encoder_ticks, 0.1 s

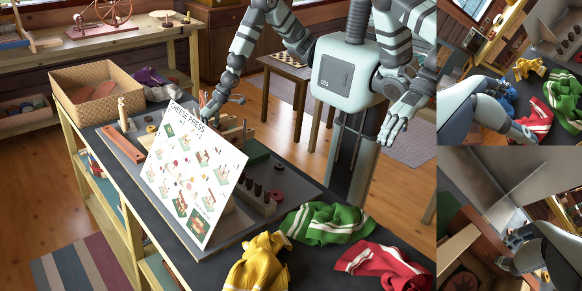R joints 140 3 -2 118 1 14 -1, 514 -231 934, -2 -1 -100, 100 -6 -2, 11, tips 13 24 105, 20 48 105, 6 48 105, -8 36 47. L joints 160 -16 -77 128 -67 -22 -23, 359 368 1155, 0 0 -100, -100 0 0, 81, tips 13 10 103, 18 -89 104, 3 -89 105, -11 -90 102. Torso joints 736. Base. Camera 1167 745 1633, -48 -68 -55, -82 58 0
3641,2080,2022,3391,2060,2206,2038,11,13,24,105,20,48,105,6,48,105,-8,36,47,3868,1866,1176,3506,1284,1793,1787,81,13,10,103,18,-89,104,3,-89,105,-11,-90,102,736,0,0,2048

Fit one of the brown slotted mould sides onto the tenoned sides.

3643,2080,2022,3391,2060,2205,2038,13,13,24,104,20,49,105,6,49,105,-8,35,47,3868,1866,1175,3506,1284,1793,1787,81,13,10,103,18,-89,104,3,-89,105,-11,-90,102,737,0,0,2048
